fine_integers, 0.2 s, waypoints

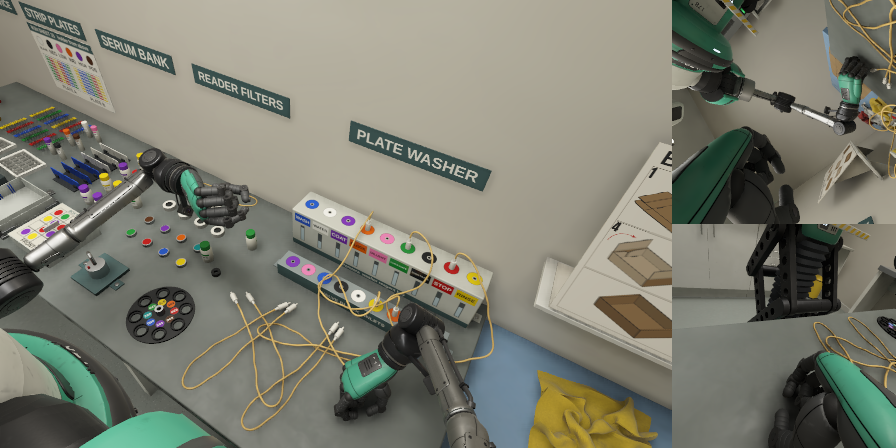R 340 -264 -2, -23 -20 -95, -67 74 1, 6, tips 17 32 106, 18 62 108, 7 43 73, -10 41 63, -22 39 57. L 463 68 278, 54 -84 10, 84 54 0, 6, tips 17 -32 106, 18 -62 108, 6 -44 74, -10 -40 66, -21 -39 59. Base. Camera 77 -306 754, 63 32 -70, 51 -86 7
33994,-26382,-248,10314,-26505,1430,573,1746,3176,10617,1830,6173,10781,655,4324,7347,-986,4124,6348,-2166,3911,5708,46274,6790,27805,7281,13407,-8062,594,1747,-3176,10615,1793,-6185,10761,631,-4356,7408,-981,-3988,6632,-2147,-3866,5937,0,0,0

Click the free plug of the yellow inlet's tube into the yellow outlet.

34010,-26384,120,10314,-26512,1428,591,1731,3169,10617,1828,6172,10774,654,4322,7391,-986,4098,6485,-2066,3911,5908,46275,6800,27805,7281,13407,-8062,587,1750,-3170,10616,1820,-6202,10747,570,-4361,7386,-990,-3949,6606,-2128,-3864,5939,4,-8,-1
